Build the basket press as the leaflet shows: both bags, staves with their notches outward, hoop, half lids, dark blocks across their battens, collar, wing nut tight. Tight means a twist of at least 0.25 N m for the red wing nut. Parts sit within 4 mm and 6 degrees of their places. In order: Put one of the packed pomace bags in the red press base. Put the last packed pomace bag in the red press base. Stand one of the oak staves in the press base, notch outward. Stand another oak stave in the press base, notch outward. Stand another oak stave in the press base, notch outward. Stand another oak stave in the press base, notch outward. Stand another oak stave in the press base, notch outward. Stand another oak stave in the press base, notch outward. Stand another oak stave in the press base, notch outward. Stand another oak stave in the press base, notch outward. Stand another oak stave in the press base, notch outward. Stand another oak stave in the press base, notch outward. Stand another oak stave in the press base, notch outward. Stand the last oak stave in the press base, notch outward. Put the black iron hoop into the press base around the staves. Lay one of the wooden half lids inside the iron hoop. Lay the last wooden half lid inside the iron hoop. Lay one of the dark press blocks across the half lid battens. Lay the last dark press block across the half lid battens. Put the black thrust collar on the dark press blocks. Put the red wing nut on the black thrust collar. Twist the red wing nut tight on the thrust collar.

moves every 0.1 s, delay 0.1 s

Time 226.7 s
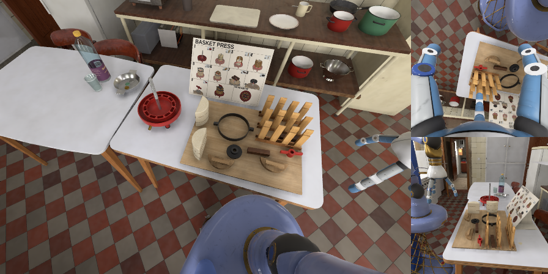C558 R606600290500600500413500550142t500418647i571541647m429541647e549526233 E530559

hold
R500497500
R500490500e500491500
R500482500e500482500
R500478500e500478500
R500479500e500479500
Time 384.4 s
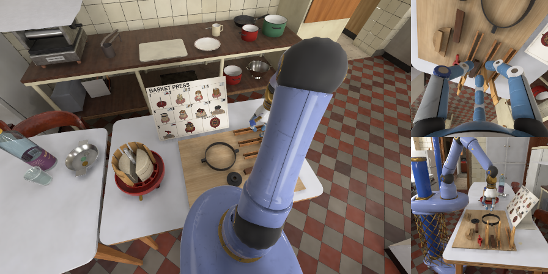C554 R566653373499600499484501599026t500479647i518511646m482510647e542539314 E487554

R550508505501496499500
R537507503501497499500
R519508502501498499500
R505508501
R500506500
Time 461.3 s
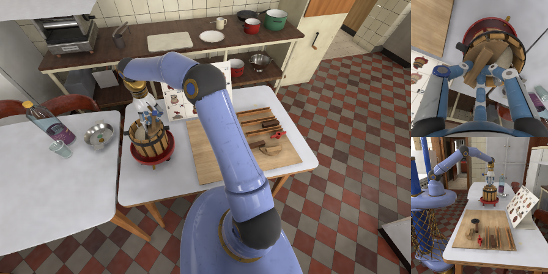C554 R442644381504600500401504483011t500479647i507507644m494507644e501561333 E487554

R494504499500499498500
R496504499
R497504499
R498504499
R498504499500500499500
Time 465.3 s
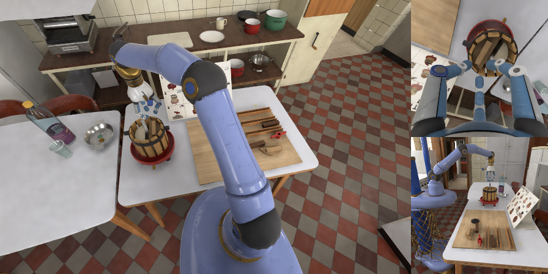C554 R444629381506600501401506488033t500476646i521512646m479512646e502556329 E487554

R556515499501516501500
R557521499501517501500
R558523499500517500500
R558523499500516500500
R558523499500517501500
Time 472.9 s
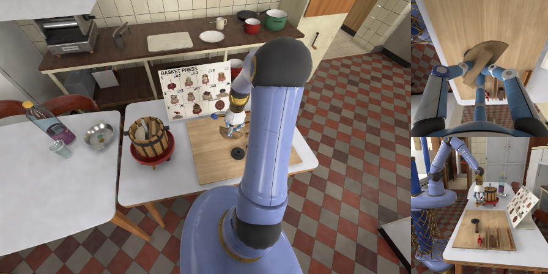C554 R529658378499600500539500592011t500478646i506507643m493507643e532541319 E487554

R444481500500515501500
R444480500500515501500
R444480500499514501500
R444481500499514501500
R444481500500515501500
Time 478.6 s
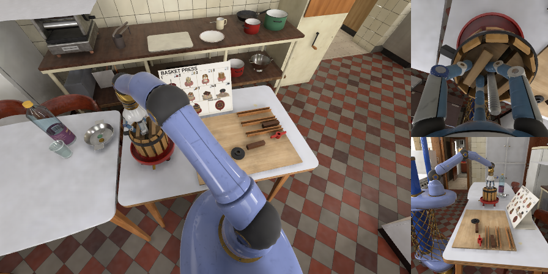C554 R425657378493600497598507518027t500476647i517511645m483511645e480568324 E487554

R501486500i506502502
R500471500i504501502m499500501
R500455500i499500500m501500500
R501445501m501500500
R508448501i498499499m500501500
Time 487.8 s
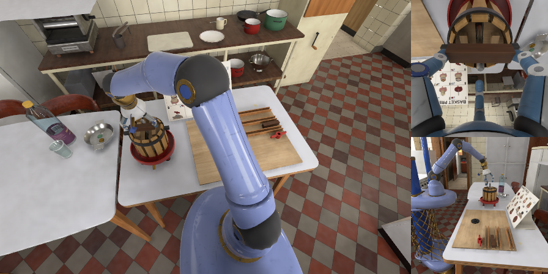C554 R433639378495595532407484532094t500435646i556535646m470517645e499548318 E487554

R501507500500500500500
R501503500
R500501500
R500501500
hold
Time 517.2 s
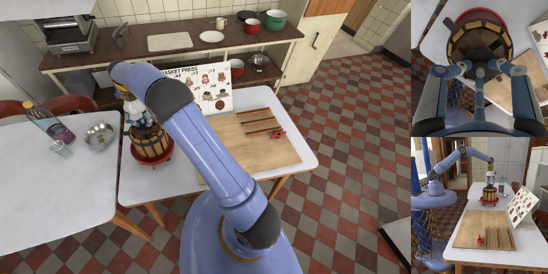C554 R432644379500600501586500550034t500475646i523513647m479512646e483560319 E487554

Ri505503500m496503500
Rt500497500i504502500m496502500
Rm497502501
Ri502501500
hold
Rt500502500i498499500m501499500
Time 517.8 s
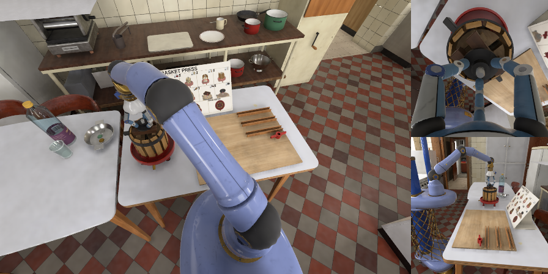C554 R432644379500600500586500550046t500470646i529516646m474515646e483560319 E487554

Rt500505498i493496498m506497498
R501499500t500507498i490494497m509495497
R500488500t500498501i499500501m499501501
R501475500500499500500t500494502i504502502m494503502
R507472501500497500500t500488502i510506502m488507502
R515476503500494500500t500486500i513507500m487508500
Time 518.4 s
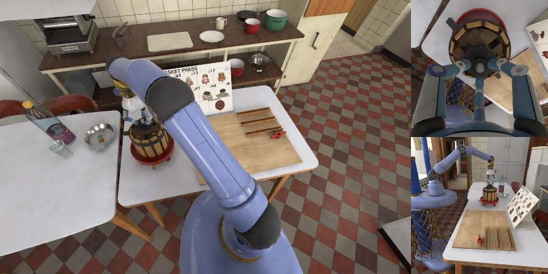C554 R432639379500600501586500551040t500472646i524514646m476514646e484559318 E487554

R528488505501488500500t500484500i515509500m485509500
R541503506501483500500t500483500i516509500m484509500
R550512508501480500500t500482500i516509500m484509500
R555516509502478500500t500482500i516509500m484509500
R557517509502477499500t500483500i516509500m484509500
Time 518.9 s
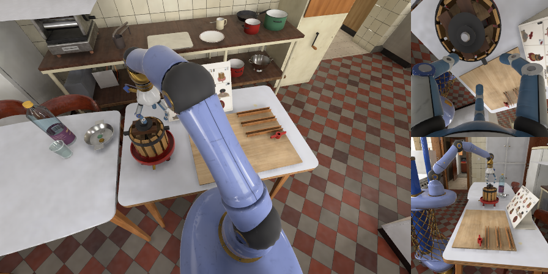C554 R450636382499600502570499571088t500447647i545526647m455526647e495550317 E487554

R557517509502477499500t500484500i516509500m484509500
R557518509502477499500t500489500
R557518509502477499500t500493499
R557518509502477499500
R556517509502477499500
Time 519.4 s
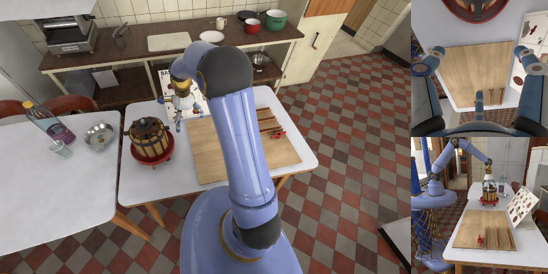C554 R482646387498600506532495595134t500425647i566537647m435537647e511544319 E487554

R556518509502477499500t500501500
R557518509502477498500
R556518509502477498500
R557518509503477499500
R557518508503478499500t500499500
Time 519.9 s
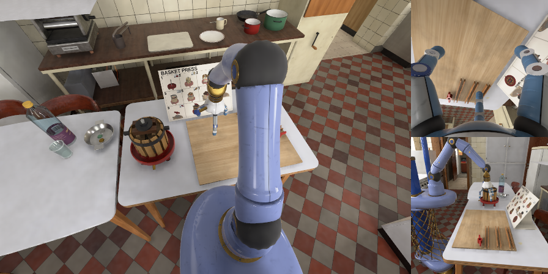C554 R513656392497600508488491599135t500425647i566538647m434538647e527545324 E487554

R556518508503478498500
R556518509503477497500
R557518510503477497500
R557518509503477498500
R556518509503477498500
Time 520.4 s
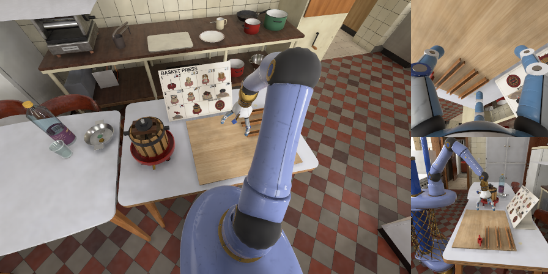C554 R545667397496599511446488583136t500424646i566538647m434538647e547551330 E487554

R556518509504478497500
R556518509504478497500
R556518509503477497500
R557518509504477497500
R555518509504478496500
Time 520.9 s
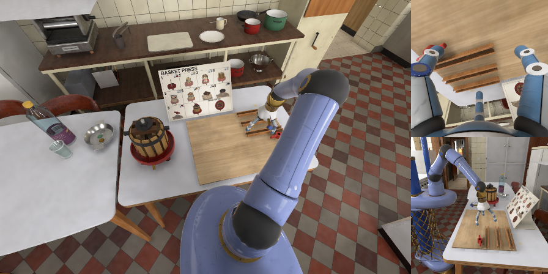C554 R577677403494599514415487551136t500424646i566538647m434538647e569565332 E487554

R553517508504479496500
R545514507503482497500
R534511506503487498500
R519510504502493498500
R505509503
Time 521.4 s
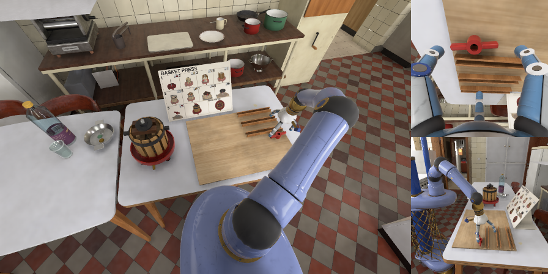C554 R603686407492598517402490516136t500424646i566538647m434538647e585582330 E487554

R499507502501500499500
R499504501
R500502500
hold
hold
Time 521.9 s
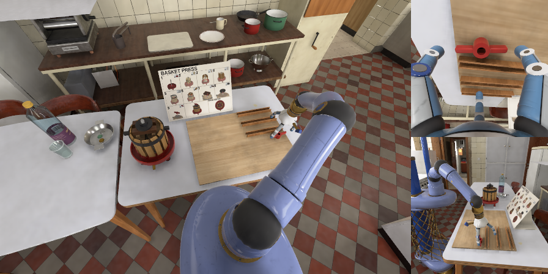C554 R605689407493598518401491514136t500424646i566538647m434538647e586585331 E487554

hold
R498506501
R496513502
R497515503
R498514502
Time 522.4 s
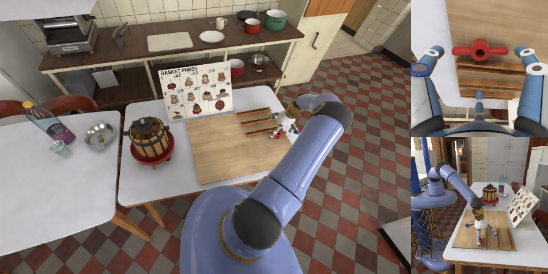C554 R604693408493598518401491514136t500424646i566538647m434538647e586587332 E487554

R499508501
hold
R500500500
Rt500503500i498499500m502499500
Rt500509500i494497500m507496500
Rt500512500i491495500m510495500
Rt500510500i491495500m509495500
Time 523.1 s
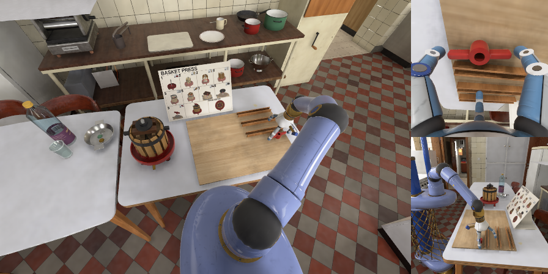C554 R604696409493598518401491514129t500428647i563536647m437536647e586590333 E487554

Rt500501500i491495499m509495499
Rt500494500i501500500m504497500
Rt500504502i491493502m509495501
Rt500518502i481486501m519489500
Rt500525501i468481498m527485497
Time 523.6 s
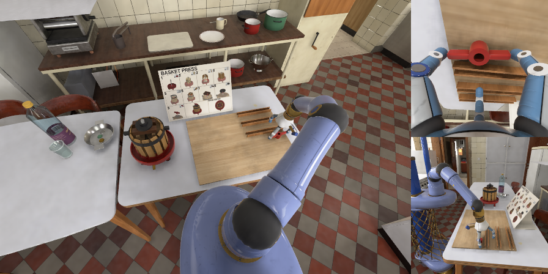C554 R604696409493598518401491514114t500431647i557534647m449529647e586590333 E487554

Ri471480498m521488497
Rt500531497i468472493m519489494
Rt500529497i476469494m509495496
Rt500524498i484469496m499500500
Rt500517500i493471499m488507504
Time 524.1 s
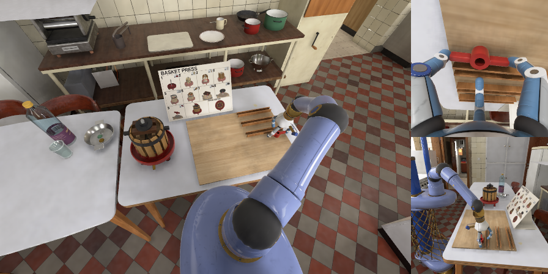C554 R604696409493598518401491514082t500436647i544541647m480512642e586590333 E487554

Rt499513501i496475500m484509505
R500498500t499510501i495480500m486508503
Rt499509501i494485500m489506501
Rt500508501i493488501m492505500
Rt500507501m494504500
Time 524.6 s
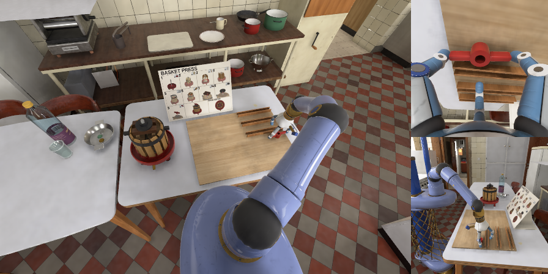C554 R604696409493598518401491514100t500435646i555536646m463521647e586590333 E487554

Rt500510501i488486501m500501500
Rt500514501i482482500m506496499
R500491500t500520501i476479499m513492498
R500478500t500521500i475478498m512493498
R492468499500499500500t500519500i479478499m507496499
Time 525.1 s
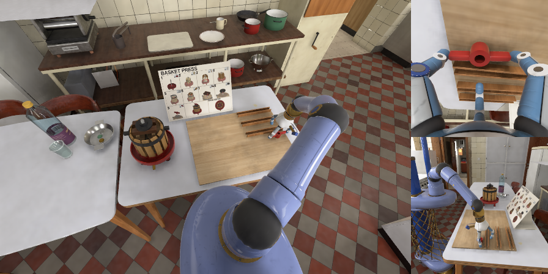C554 R604695409493598518401491514098t500435646i554535646m464521646e586589333 E487554

R479463497499498500500t500517500i485478499m499501500
R466465496499497500500t500513500i490481500m493504501
R453471494499496500500t499511501i493484501m490506502
R446477492499495501500t499509501i494486501m490506502
R443480492499495501500t500508501i494488501m492505501
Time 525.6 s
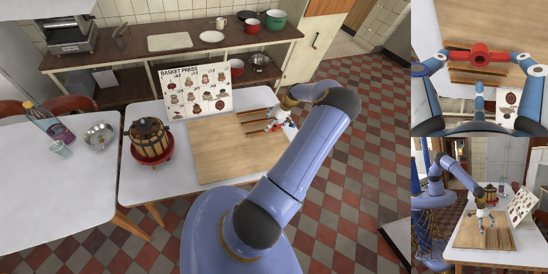C554 R589677407493598517401491510098t500435646i553536646m465520646e579572330 E487554

R443481492499495500500t500509501i492487500m497502500
R443481492499495500500t500513501i487484500m503498499
R443482492499495501500t500517501i480481499m510494498
R443482492499495501500t500520501i477479499m512493498
R443481492499495500500i479479499m508495499
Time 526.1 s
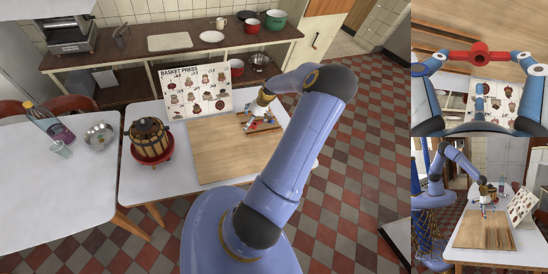C554 R558667402492598516400491501100t500434646i554535646m462522646e564557327 E487554

R443482492499495500500t500517500i484479499m501499500
R443482492499495501500t500514501i488481500m495503501
R444482492500495501500t499511501i492483501m492505502
R444482492500495500500t499509501i494486501m491505501
R444482492499496500500t500508501i494488501m492504501
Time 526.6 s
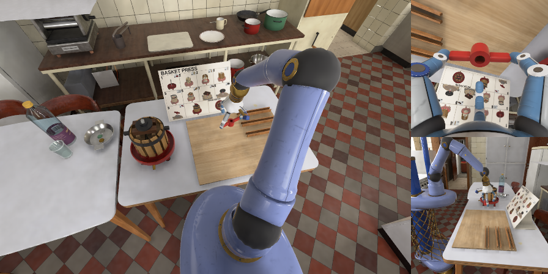C554 R526657398490598516401491492097t500435646i553536646m465520646e549548325 E487554

R444482492499496500500t500509501i491487501m496502500
R444481493500495500500t500513500i486484500m503499499
R444482492500495501500t500517500i480480499m509495498
R444482492499495501500t500519500i477479498m512493498
R445482492499495500500i479479499m508495499
